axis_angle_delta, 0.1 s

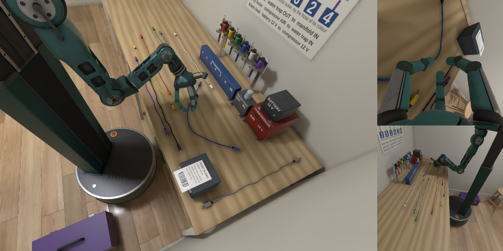R 461 59 841, 35 -68 -65, -62 -68 39, 30, tips 0 -24 153, 20 12 153, -20 12 152. Base. Camera 441 -419 1432, 3 55 -84, 99 9 9

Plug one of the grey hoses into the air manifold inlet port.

position: -0.6 5.7 0.1; rotation: -0.06 0.33 0.94 2.1; gripper: 3.0; thumb: 0.0 0.0 0.0; index: -0.1 -0.1 0.0; middle: 0.0 -0.1 0.0
base: 0.0 0.0 0.0
